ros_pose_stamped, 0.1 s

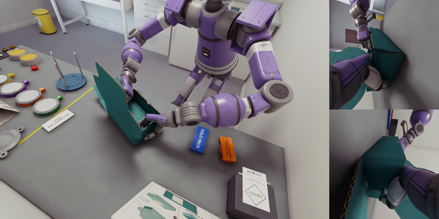R 613 -101 850, 90 -5 -44, 12 98 13, 0, tips 19 36 106, 19 51 107, 6 45 63, -10 43 56. L 622 113 829, 69 -7 -72, 8 100 -2, 5, tips 15 -39 123, 21 -59 124, 4 -60 124, -13 -61 121. Base. Camera 844 378 1378, -53 -42 -74, -68 73 8
right_pose: {position: {x: 0.6132, y: -0.1013, z: 0.8498}, orientation: {x: 0.084, y: 0.845, z: 0.024, w: 0.528}}
right_gripper: {position: 0.0000}
right_thumb: {thumb_x: 0.0189, thumb_y: 0.0363, thumb_z: 0.1064}
right_index: {index_x: 0.0193, index_y: 0.0511, index_z: 0.1069}
right_middle: {middle_x: 0.0062, middle_y: 0.0453, middle_z: 0.0626}
right_ring: {ring_x: -0.0101, ring_y: 0.0430, ring_z: 0.0559}
left_pose: {position: {x: 0.6218, y: 0.1131, z: 0.8289}, orientation: {x: 0.032, y: 0.927, z: -0.023, w: 0.373}}
left_gripper: {position: 0.0052}
left_thumb: {thumb_x: 0.0150, thumb_y: -0.0394, thumb_z: 0.1231}
left_index: {index_x: 0.0206, index_y: -0.0588, index_z: 0.1239}
left_middle: {middle_x: 0.0041, middle_y: -0.0604, middle_z: 0.1242}
left_ring: {ring_x: -0.0127, ring_y: -0.0609, ring_z: 0.1212}
base: {forward: 0.0000, left: 0.0000, turn_left: 0.000}

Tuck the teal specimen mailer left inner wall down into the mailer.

right_pose: {position: {x: 0.6140, y: -0.0901, z: 0.8477}, orientation: {x: 0.083, y: 0.846, z: 0.026, w: 0.527}}
right_thumb: {thumb_x: 0.0213, thumb_y: 0.0438, thumb_z: 0.1033}
right_index: {index_x: 0.0213, index_y: 0.0422, index_z: 0.1002}
right_middle: {middle_x: 0.0061, middle_y: 0.0458, middle_z: 0.0633}
right_ring: {ring_x: -0.0100, ring_y: 0.0431, ring_z: 0.0559}
left_pose: {position: {x: 0.6222, y: 0.1131, z: 0.8223}, orientation: {x: 0.037, y: 0.920, z: -0.022, w: 0.389}}
left_gripper: {position: 0.0000}
left_thumb: {thumb_x: 0.0164, thumb_y: -0.0523, thumb_z: 0.1180}
left_index: {index_x: 0.0200, index_y: -0.0540, index_z: 0.1229}
left_middle: {middle_x: 0.0042, middle_y: -0.0580, middle_z: 0.1228}
left_ring: {ring_x: -0.0126, ring_y: -0.0593, ring_z: 0.1203}
base: {forward: 0.0001, left: 0.0001, turn_left: 0.000}
